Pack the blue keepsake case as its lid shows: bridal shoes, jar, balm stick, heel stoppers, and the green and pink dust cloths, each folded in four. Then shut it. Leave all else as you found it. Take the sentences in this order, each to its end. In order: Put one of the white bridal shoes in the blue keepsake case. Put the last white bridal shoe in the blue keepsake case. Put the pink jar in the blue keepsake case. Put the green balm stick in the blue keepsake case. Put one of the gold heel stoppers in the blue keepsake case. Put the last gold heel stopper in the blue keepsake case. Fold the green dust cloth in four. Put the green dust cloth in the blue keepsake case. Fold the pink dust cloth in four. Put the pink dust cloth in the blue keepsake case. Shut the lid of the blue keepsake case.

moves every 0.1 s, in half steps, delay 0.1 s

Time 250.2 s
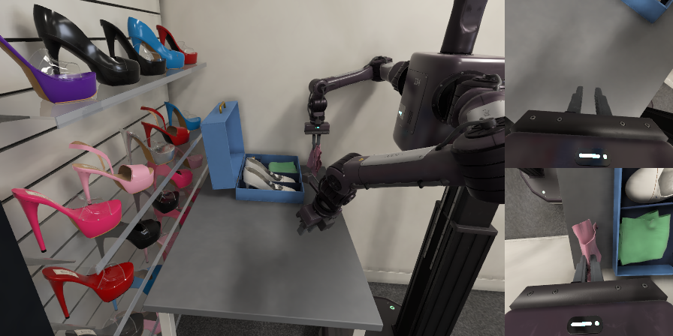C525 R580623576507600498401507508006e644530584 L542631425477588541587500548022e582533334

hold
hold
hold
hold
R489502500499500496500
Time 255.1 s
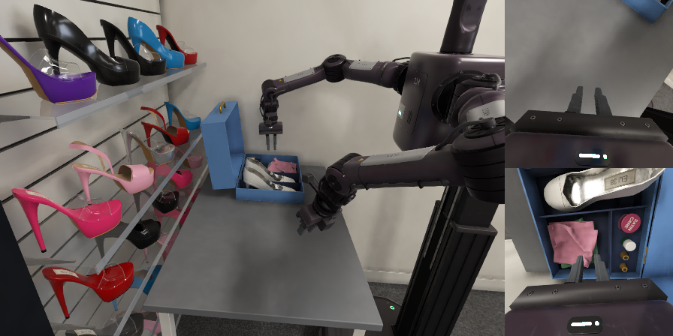C525 R527626580509600498401509508020e589528565 L542631425477588541587500548022e582533334

R513512512511500507500
R519520519519498512500
R523526524525498517500
R525528527528500520500
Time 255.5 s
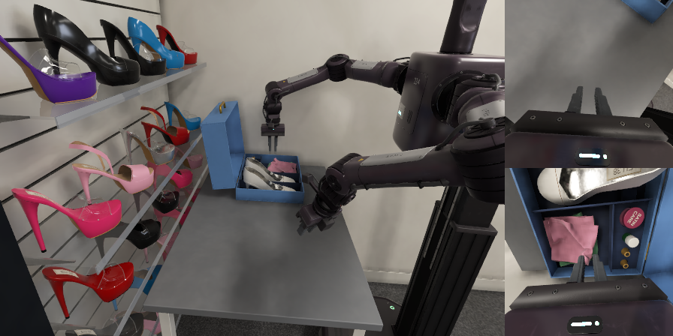C525 R530629583504600507400503508012e595528569 L542631425477588541587500548022e582533334

R525528527530500519500
R522530526528498518500e537520521 Le495500504
R520530525522498515500e529522515
R511534524516500509500e508522504
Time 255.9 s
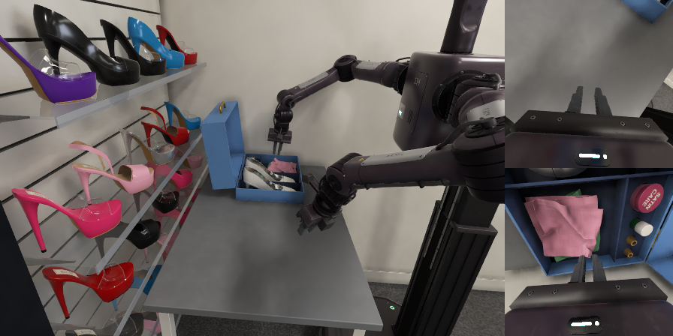C525 R534635589490596528401488506012e605530576 L542631425477588541587500548022e582533334

R500536519508500504500e487522492
R495534510
R494530506
R492528503
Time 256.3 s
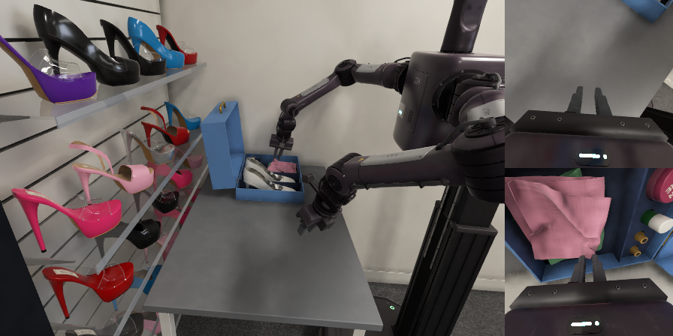C525 R535643593486593535402483505012e605534576 L542631425477588541587500548022e582533334

R495524504
R496518501
R498512501
hold
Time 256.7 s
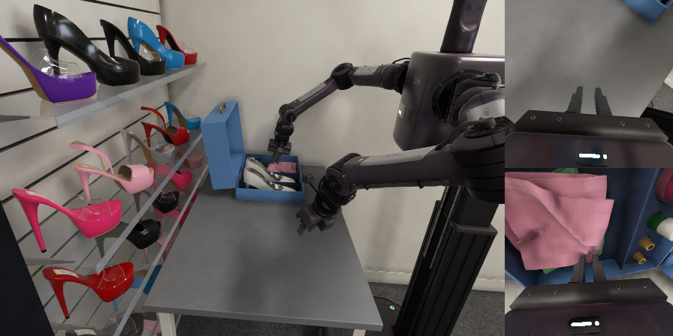C525 R533649594486593534402483505012e602537574 L542631425477588541587500548022e582533334

R502498499
R503488497
R504478494501500502508
R503462490498500501500
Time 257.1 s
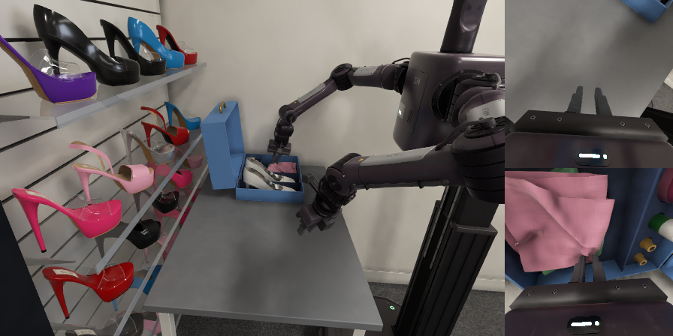C525 R533649594486593534402483504012e602537574 L542631425477588541587500548022e582533334

R503450486496500499500
R497438473487500498500
R492434465478500497500
R489432457473498497500e501472502 Le495500504
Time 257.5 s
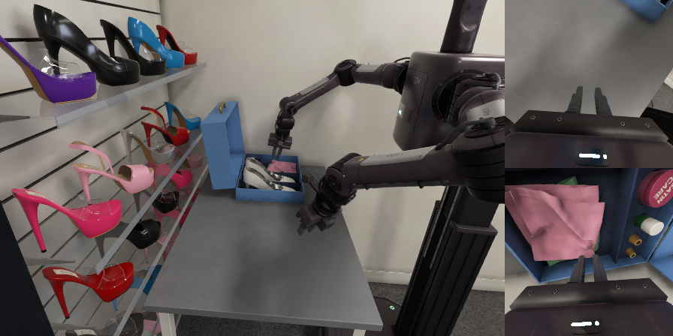C525 R533639590486594530402483505020e606533576 L542631425477588541587500548022e582533334

R490434459473498495500
R490446467478498497500
R494462477485500499500
R500480487491500499500
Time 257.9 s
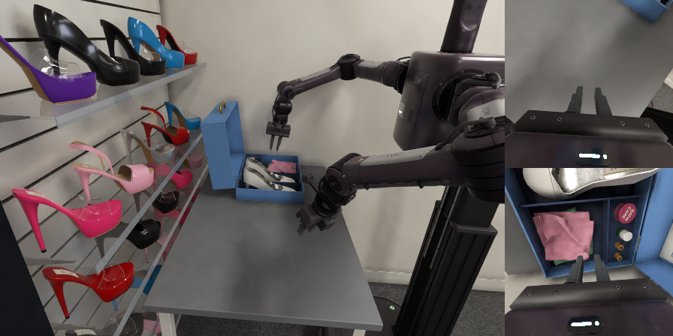C525 R530625582488599512401487507020e607527577 L542631425477588541587500548022e582533334

hold
hold
hold
hold
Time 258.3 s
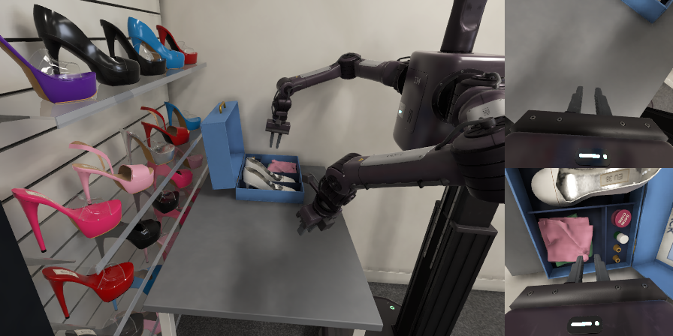C525 R530623581488599508401488507020e607527577 L542631425477588541587500548022e582533334

hold
R501500497
R499500498
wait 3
R499476492499500504508
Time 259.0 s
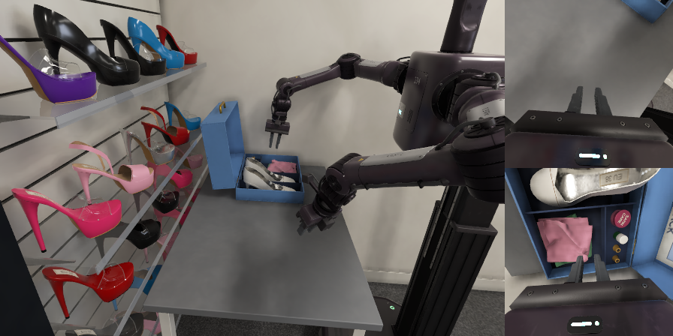C525 R529623581488599508401488507020e607527577 L542631425477588541587500548022e582533334

R491452482499500509500
R484424472501500515500
R481406464500500519500
R478398461499498522500
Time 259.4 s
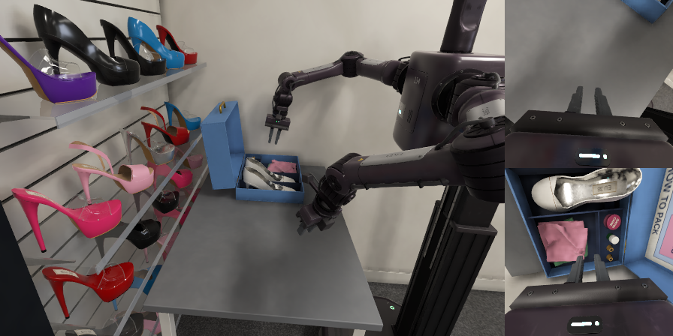C525 R527614577482598508402481507024e611524578 L542631425477588541587500548022e582533334

R478398461499498522500e523472505
R474400463499500520500
R471404466499500520500
R460410470499498520500
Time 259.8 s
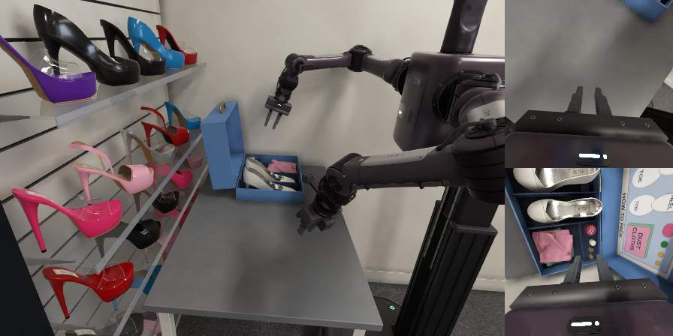C525 R522592569466594507406466507028e617519580 L542631425477588541587500548022e582534334

R450418473499498520500
R437430478500500519500
R426438484500500519500
R415448488500500517500
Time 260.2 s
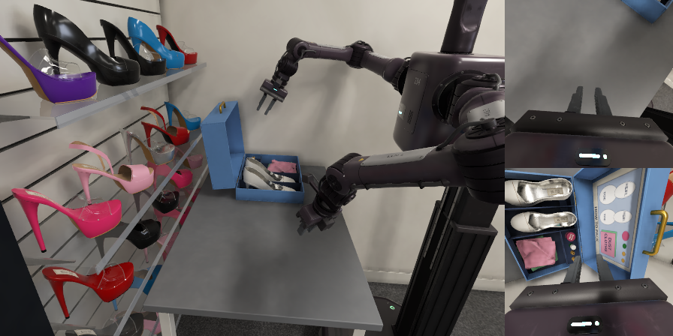C525 R510574564453588506412452506028e614516579 L542631425477588541587500548022e582534334

R406456493500498517500e444480469
R399460496500498517500
R402462499500500517500
R421472499499500515500
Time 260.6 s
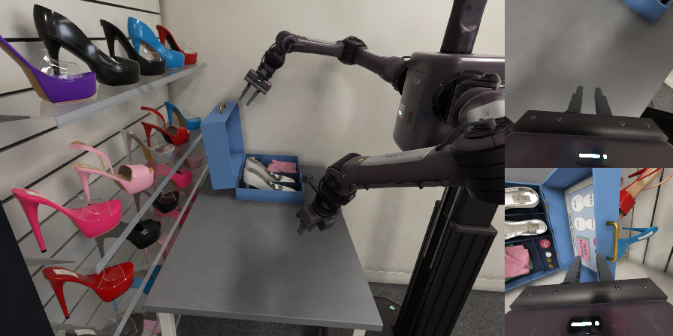C525 R490564562442581505419442506028e603512572 L542631425477588541587500548022e582533334

R444480499500500511500
R473486501500500506500
hold
hold
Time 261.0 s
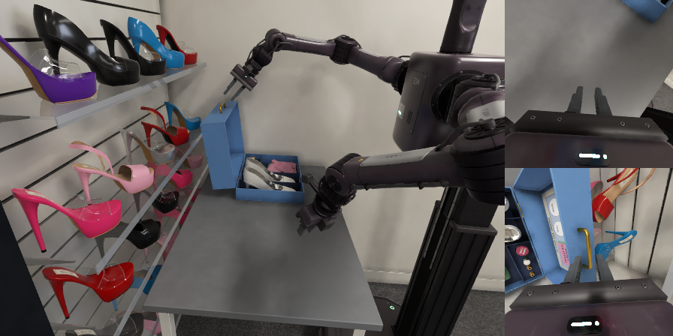C525 R476560562436577505423436506028e595511567 L542631425477588541587500548022e582533334

R504500501
hold
hold
R494510500
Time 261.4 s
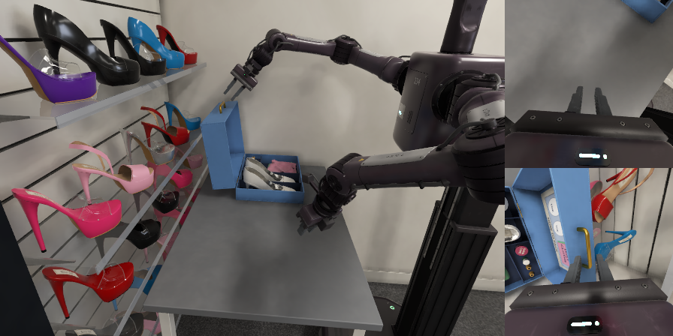C525 R476560562436577505424436506028e595511567 L542631425477588541587500548022e582533334

R484522502
R475534502
R468538501
R475532501
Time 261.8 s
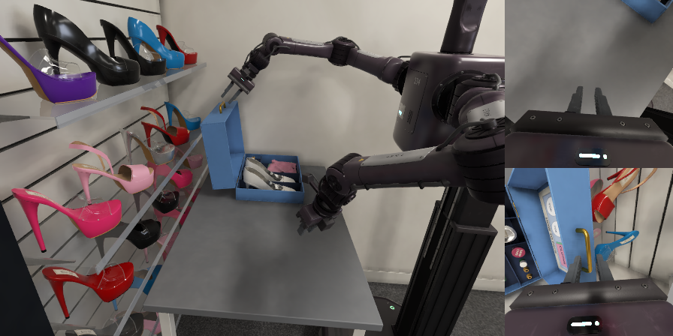C525 R472564562436577505424436506028e592513565 L542631425477588541587500548022e582533334

R485518501
R498506501
R504500501
hold
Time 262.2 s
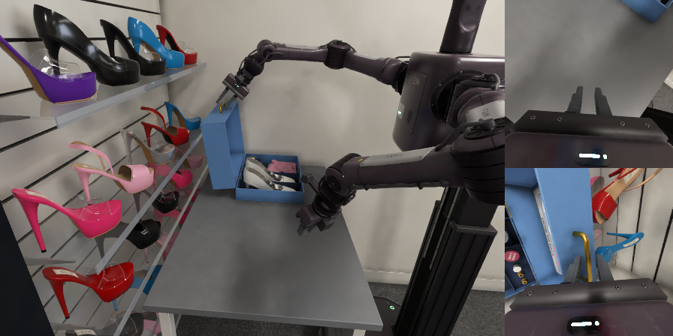C525 R468569562436577505424436506028e588516562 L542631425477588541587500548022e582533334

R503498501500500500494
hold
hold
hold
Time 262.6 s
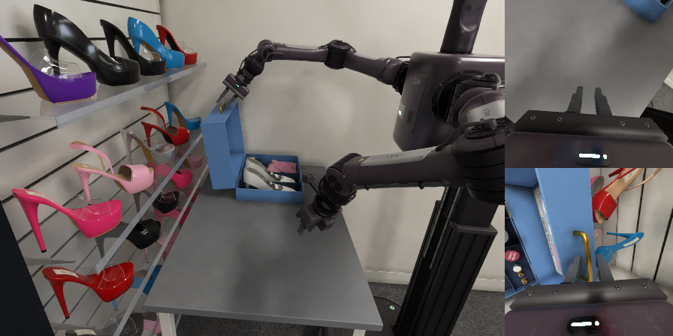C525 R468569563436577505424436506028e588516562 L542631425477588541587500548022e582533334

R504498499500500500494
hold
R504498499501500502494
hold
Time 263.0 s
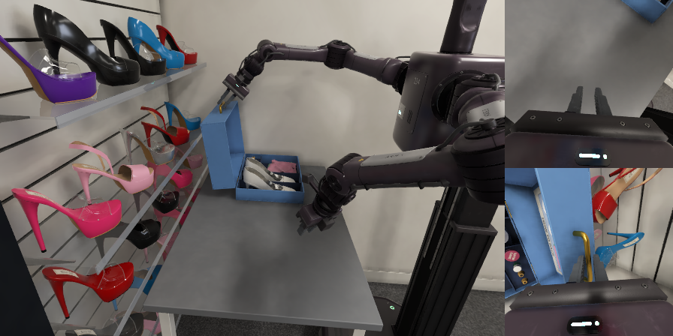C525 R468569563436577505423436506016e588516562 L542631425477588541587500548022e582533334

R502496499500500500497
hold
R502496499500500500497
hold
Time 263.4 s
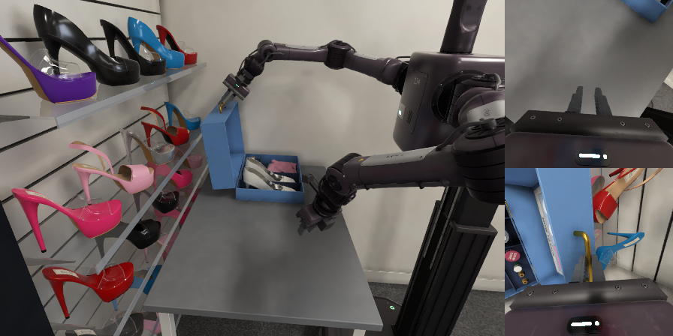C525 R468569562436577505423436506010e588516562 L542631425477588541587500548022e582533334

hold
R525492498501500502500
R549488495501500504500e545494537
R578484493502498506500e568494552
R599486492501498504500
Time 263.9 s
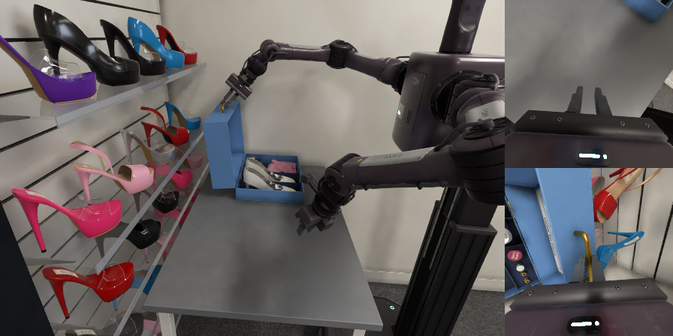C525 R472568562435576505424435507010e593515566 L542631425478588541587500548022e582533334

R607492491499500504500
R605500490501500504500
R601508492501498504500
R599516492501498504500
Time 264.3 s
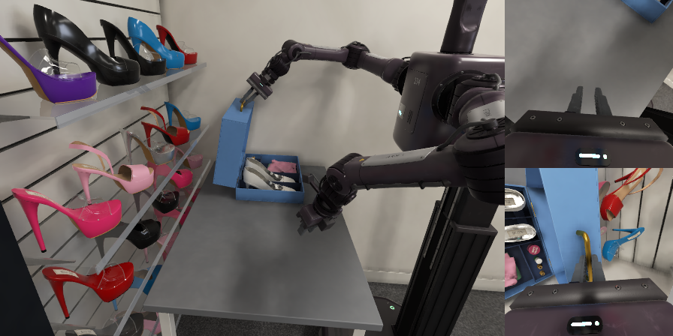C525 R494566560431572506428431506010e614517579 L542631425477588541587500548022e582534334

R599524492501500504500
R597532493501500504500
R595538492
R593546492501500502500
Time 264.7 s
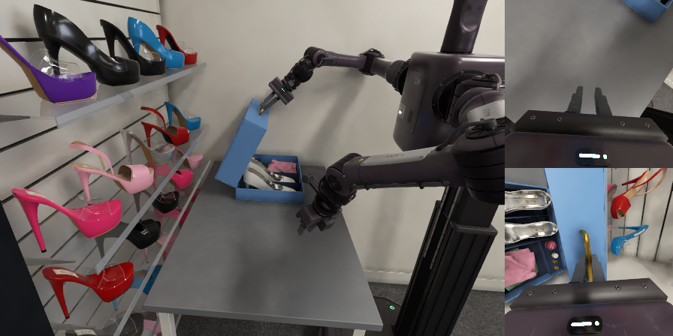C525 R515571559428569506431428506010e635525584 L542631425477588541587500548022e582533334

R589552494501500504500
R585558493501498504500
R578564493499498504500e591530476
R576570494499500504500e589526470
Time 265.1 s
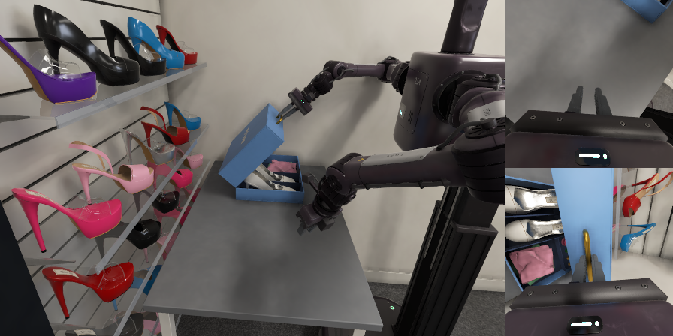C525 R535581557425566506434425505010e656532583 L542631425477588541587500548022e582534334

R568574495501500504500e578518470
R564578496501500504500e569510467
R557582494499500504500e550496474
R554586496499500504500e523476487
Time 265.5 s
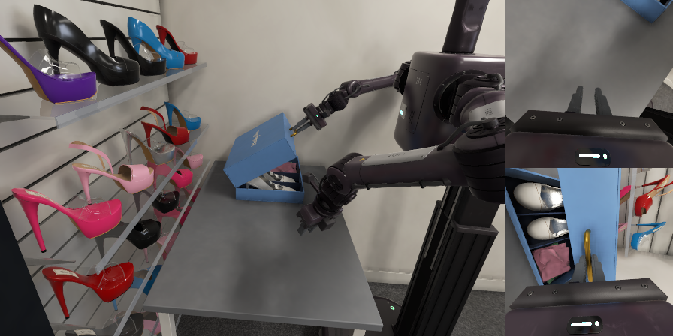C525 R550597556423563506437423505010e675536575 L542631425477588541587500548022e581533334

R545588496499500504500e486464509
R539588497500500506500e451466530
R533588499500500506500e422480536
R527580499500500506500e413498535
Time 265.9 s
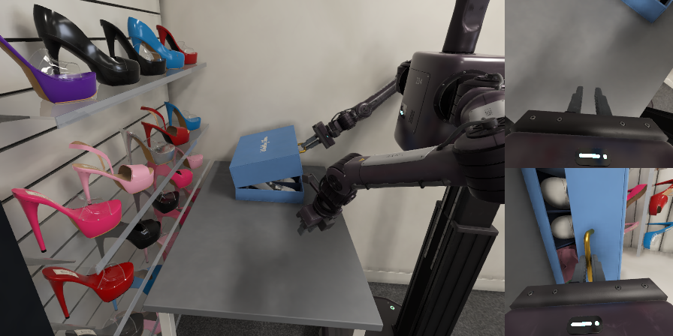C525 R561616555421561507440420504010e673530577 L542631425477588541587500548022e581534334

R516556498e428510526
R510536499499500503500e452514515
R506522500
R506522500501500502500
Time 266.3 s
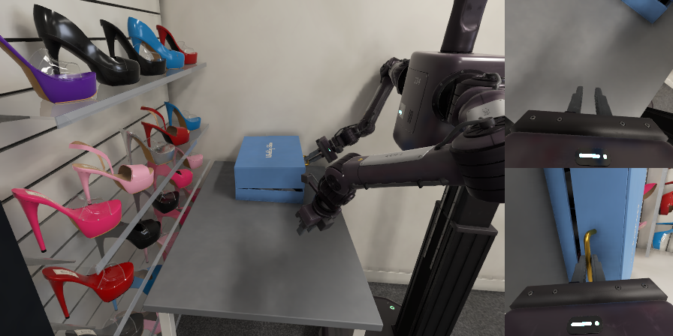C525 R565630555419558506442419504010e658531582 L542631425477588541587500548022e581533334

R506516500
R504512501
R504506501500502500500
hold
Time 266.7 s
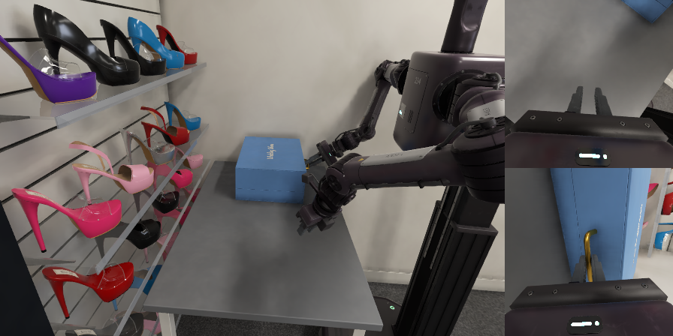C525 R566634555418557506443418504010e653534583 L542631425477588541587500548022e582533334

hold
R504504501499500498516
hold
hold
hold
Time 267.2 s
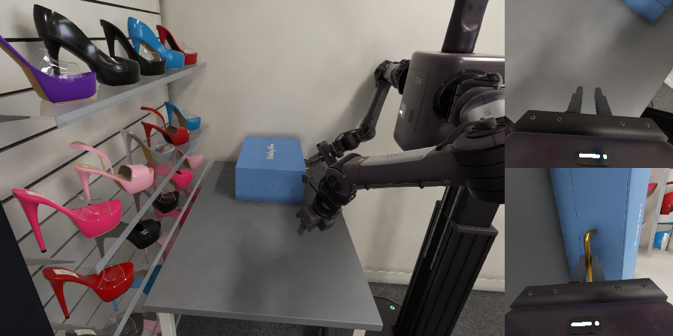C525 R566634555418557506443418504012e652534583 L542631425477588541587500548022e581533334

hold
hold
R503496497
R512490498
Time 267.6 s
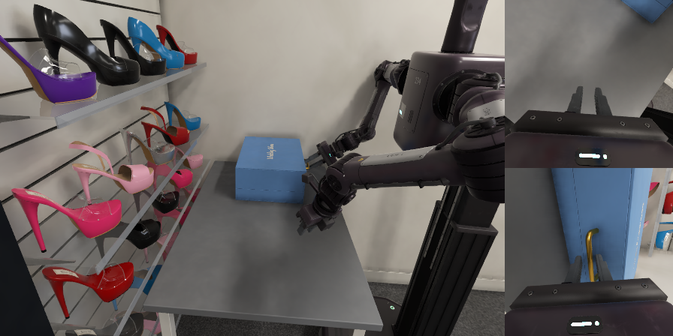C525 R566635555418557506443418504026e652534583 L542631425477588541587500548022e582533334

R525482498
R543470495
R557460494
R564456494e534446488 Le496500501
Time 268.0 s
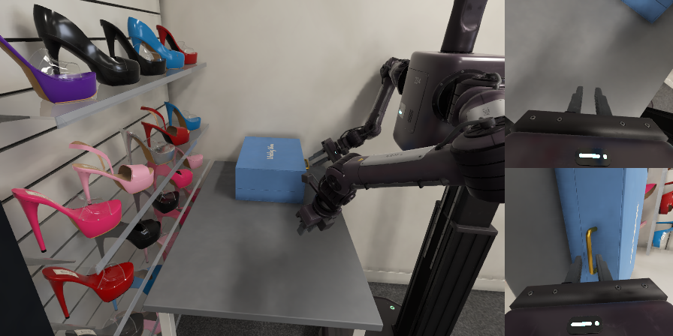C525 R573630554418558506443418504026e659530582 L542631425477588541587500548022e582533334

R561456493
R551464494
R533476497
R516488496
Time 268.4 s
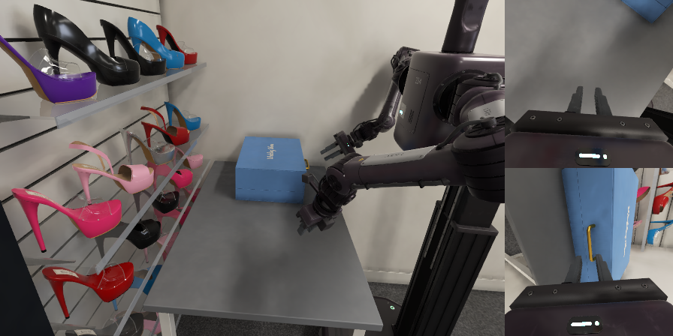C525 R584622554418558506443418504026e667519579 L542631425477588541587500548022e581533334

hold
R502500499
hold
hold
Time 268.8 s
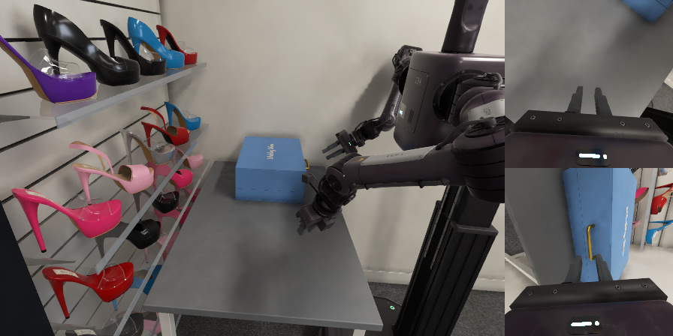C525 R585621553418557506443418504026e668517578 L542631425477588541587500548022e581533334

hold
hold
hold
hold
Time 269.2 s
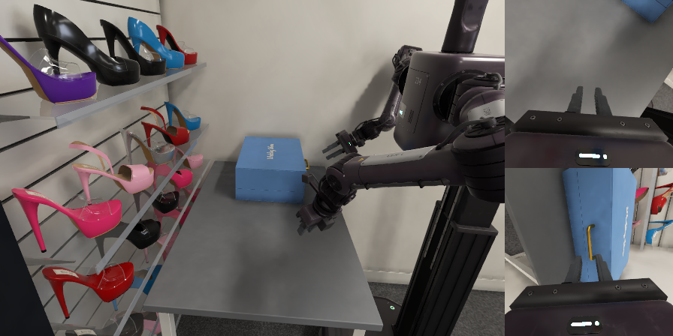C525 R585621553418557506443418504026e668517578 L542631425477588541587500548022e581533334

hold
hold
hold
hold
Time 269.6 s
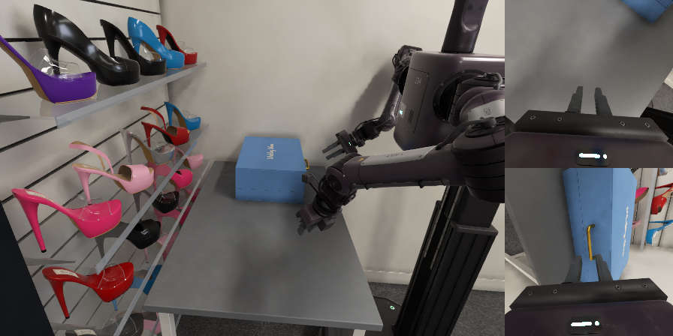C525 R585621553418557506443418504026e668517578 L542631425477588541587500548022e581533334

done
